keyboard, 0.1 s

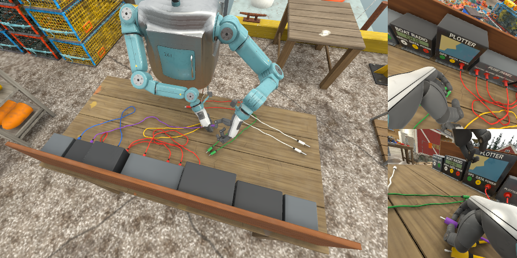R 82 842 516, 46 89 4, 7 0 -100, 0, tips 18 35 105, 19 57 107, 7 43 70. L 79 691 400, -79 57 22, -17 -56 81, 14, tips 17 -26 107, 17 -67 108, 7 -43 74. Base. Camera 1672, -2 86 51, 100 3 0

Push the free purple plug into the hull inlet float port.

R> a1 r18 x1 thumb -1 -3 2 index -1 2 2 middle 0 0 -2
